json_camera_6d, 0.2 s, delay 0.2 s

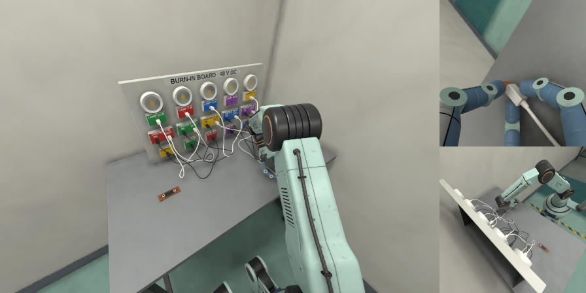R 272 130 677, 43 90 -1, -41 20 89, 19, tips 0 -18 146, 15 8 146, -15 8 146. Base. Head -31 39. Camera 1344, 0 -78 -63
{"arm": {"position": [0.272, 0.130, 0.677], "rotation": [-0.805, 0.375, -0.459, -0.412, 0.204, 0.888], "gripper": 0.019, "thumb": [0.000, -0.018, 0.146], "index": [0.015, 0.008, 0.146], "middle": [-0.015, 0.008, 0.146]}, "base": [0.000, 0.000, 0.000], "head": [-0.549, 0.679]}

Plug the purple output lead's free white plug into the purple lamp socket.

{"arm": {"position": [0.272, 0.133, 0.680], "rotation": [-0.805, 0.375, -0.460, -0.412, 0.203, 0.888], "gripper": 0.000, "thumb": [0.000, -0.005, 0.141], "index": [0.001, 0.001, 0.139], "middle": [0.000, 0.000, 0.138]}, "base": [0.000, 0.000, 0.000], "head": [-0.548, 0.680]}
